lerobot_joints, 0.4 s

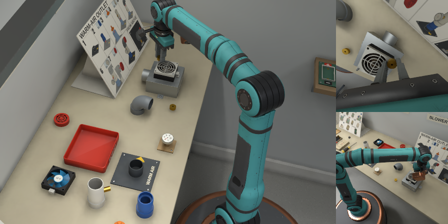R joints 44 2 97 0 82 90, 506 -423 111, 0 0 -100, 73 -69 0, 25. Camera 187 1046 1326, 12 -69 -71, -96 -25 8
{"j1.pos": 43.6, "j2.pos": 1.8, "j3.pos": 96.7, "j4.pos": 0.1, "j5.pos": 81.6, "j6.pos": 89.8, "grip.pos": 23}

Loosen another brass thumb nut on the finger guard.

{"j1.pos": 43.6, "j2.pos": 1.7, "j3.pos": 96.8, "j4.pos": -0.1, "j5.pos": 81.2, "j6.pos": 33.3, "grip.pos": 0}
